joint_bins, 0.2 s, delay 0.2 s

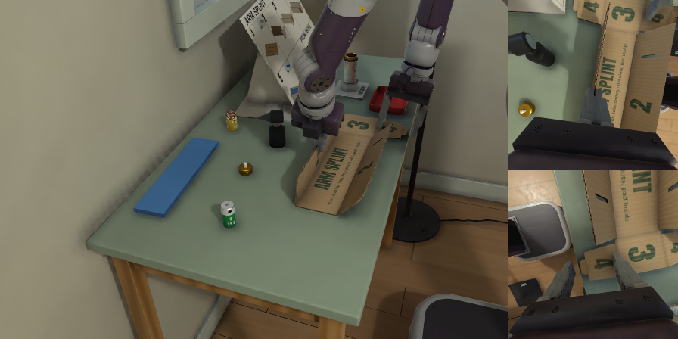R joints 4 8 72 93 96 11 -6, 343 -167 23, 15 17 -97, 99 -6 14, 71. L joints -11 49 14 91 50 29 51, 487 23 68, 4 -39 -92, -100 6 -7, 2. Torso joints 713. Base. Camera 282 862 620, 32 -75 -58, -93 -35 -6

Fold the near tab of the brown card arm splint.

128 128 128 128 128 128 128 191 128 128 128 128 128 128 128 1 128 128 128 128
